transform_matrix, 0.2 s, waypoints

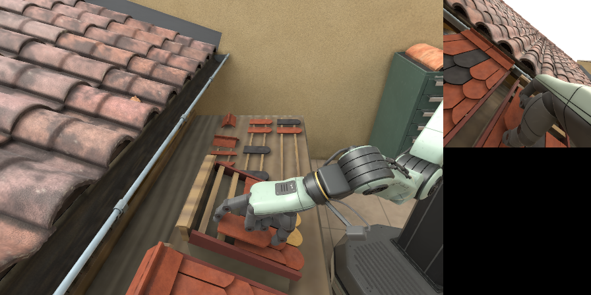R 772 164 1003, 32 -12 -94, 89 -31 34, 72, tips 19 7 149, 27 50 76, 5 146 147, -13 45 71. Base. Camera 862 491 1468, -10 -83 -55, -98 18 -10
matrix: 0.330 0.887 0.323 0.772 0.944 -0.308 -0.117 0.164 -0.004 0.344 -0.939 1.003; gripper: 0.072; thumb: 0.019 0.007 0.149; index: 0.027 0.050 0.076; middle: 0.005 0.146 0.147; ring: -0.013 0.045 0.071
base: 0.000 0.000 0.000

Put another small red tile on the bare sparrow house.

matrix: 0.333 0.887 0.320 0.773 0.943 -0.312 -0.116 0.164 -0.003 0.340 -0.940 1.002; gripper: 0.057; thumb: 0.018 0.015 0.149; index: 0.027 0.050 0.077; middle: 0.005 0.140 0.149
